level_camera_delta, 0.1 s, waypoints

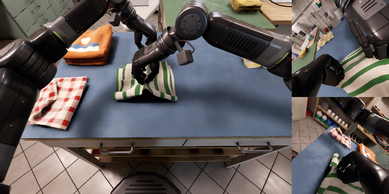R -1 351 316, 0 100 0, -100 0 7, 0, tips 16 42 122, 21 56 125, 4 55 124, -12 52 122, -28 54 109. L -1 352 472, 0 100 0, -100 0 -4, 0, tips 17 -42 123, 21 -57 125, 4 -55 124, -12 -52 122, -28 -53 109. Base. Head 0 49. Camera 1304, 0 82 58, 100 0 0

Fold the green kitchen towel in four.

R499478499500500500501t501505498i500496498m500498499r500500500l500500500 L502478500499499500500t500493497i500507498m500501500r500499500l500499500 B500500500 E500499
